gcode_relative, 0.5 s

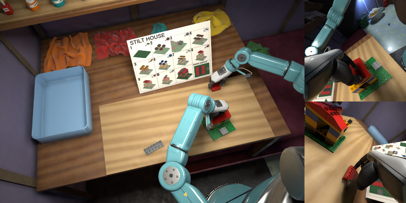R 598 -306 810, 0 0 -100, 46 89 0, 27, tips 14 17 124, 15 73 125, 6 45 63. L 468 -131 906, 0 0 -100, 29 96 0, 12, tips 15 -27 124, 16 -64 126, 6 -43 74. Base. Camera 318 313 1851, 38 -27 -89, -67 -74 -7

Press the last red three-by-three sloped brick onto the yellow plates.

T1 G91 G1 X0.0 Y0.0 Z0.0 A0.0 B0.0 C0.0 S12.3
T2 G91 G1 X-1.9 Y2.1 Z-7.3 A0.0 B0.0 C0.0 S0.0
T2 M100 (thumb) 0.8 -6.8 -1.5
T2 M100 (index) 0.6 5.3 -2.0
T2 M100 (middle) 0.0 0.2 -1.2
